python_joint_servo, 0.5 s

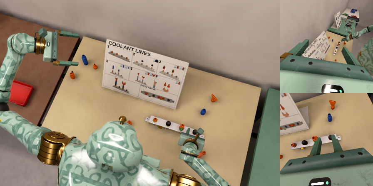R joints 4 54 -45 135 20 -84 -89, 366 -237 127, 69 1 -72, 0 -100 -1, 34. L joints 36 73 -2 104 -74 86 -75, 432 317 513, 36 -86 -35, -93 -34 -13, 110. Torso joints 434. Base. Camera -109 -152 1663, 36 13 -93, 32 -95 -1
right.servo_j([0.071, 0.938, -0.790, 2.361, 0.348, -1.461, -1.555])
right.gripper.move(0.034)
left.servo_j([0.625, 1.272, -0.043, 1.815, -1.288, 1.492, -1.317])
left.gripper.move(0.110)
torso.move(0.434)
base.move(0.000, 0.000, 0.000)

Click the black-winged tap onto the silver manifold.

right.servo_j([0.023, 1.095, -0.760, 2.308, 0.292, -1.244, -1.538])
